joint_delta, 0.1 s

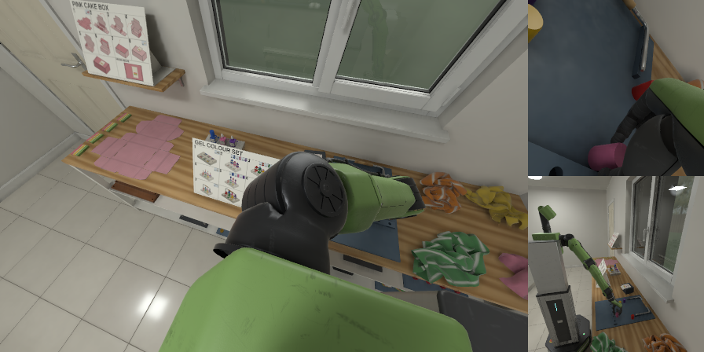R joints -59 31 34 -5 119, -353 -547 787, -31 16 -94, -24 -97 -9, 14, tips 15 26 124, 15 67 125, 7 44 74, -10 40 66. Torso joints 841. Base. Head -72 56. Camera 72 -68 1584, 17 -53 -83, -95 -31 0

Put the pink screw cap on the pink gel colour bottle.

R500500500500500495t500503500i500497500m500501500r500500499 B500500500
